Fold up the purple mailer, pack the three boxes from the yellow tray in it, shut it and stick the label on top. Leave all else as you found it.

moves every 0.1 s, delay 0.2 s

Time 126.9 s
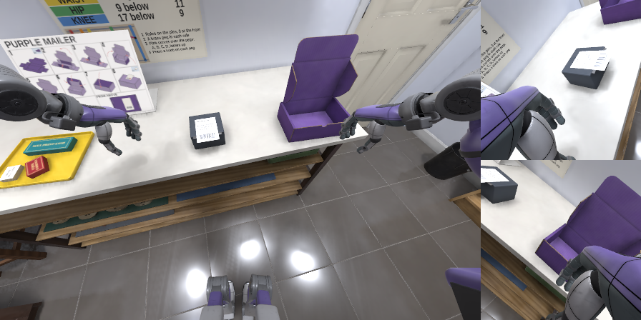C556 R582588323503600492465509593044t515517624i521576626m504576625r487577622e620558240 L421589320495599489467488406050t515486624i521421626m504420625r488420621e377534238 E500556

B497532491
B497530491
B497529491
B497527492
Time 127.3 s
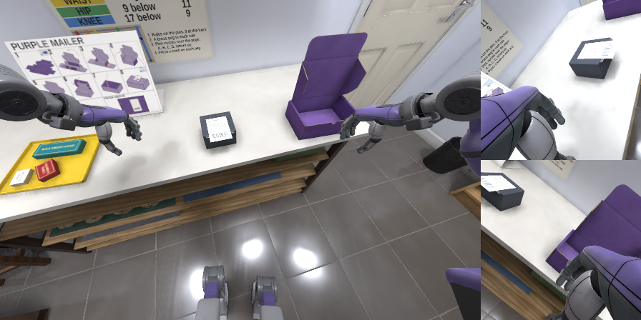C556 R582588323503600492465509593044t515517624i521576626m504576625r487577622e621558240 L421589320495599489467488406050t515486624i521421626m504420625r488420621e377534238 E500556

B497525493
B498523493
B498521493
B498519494
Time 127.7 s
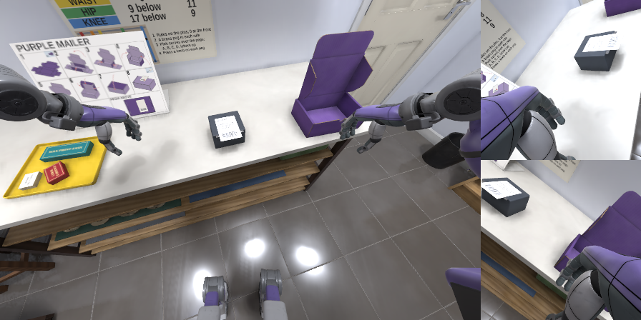C556 R582588323503600492465509593044t515517624i521576626m504576625r487577622e621558241 L421589320495599489467488406050t515486624i521421626m504420625r488420621e378534238 E500556

B498517495
B499515496
B499512497
B499510497
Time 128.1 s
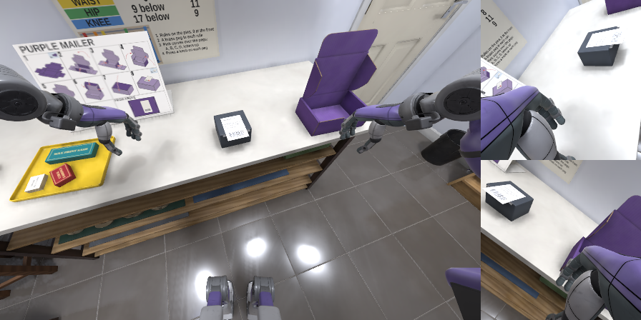C556 R582588323503600492465509593044t515517624i521576626m504576625r487577622e621558241 L421589320495599489467488406050t515486624i521421626m504420625r488420621e378534238 E500556

B499507498
B499505498
hold
hold
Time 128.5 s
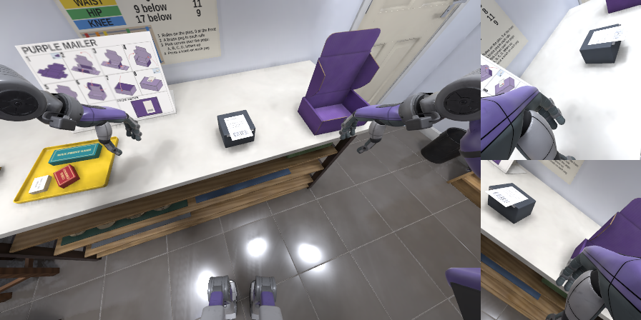C556 R582588323503600492465509593044t515517624i521576626m504576625r487577622e622558241 L421589320495599489467488406050t515486624i521421626m504420625r488420621e379534238 E500556

hold
Li500499500
Lt500504501i500494501m500498500r500503499
Lt500513501i501485501m500490501r500519492
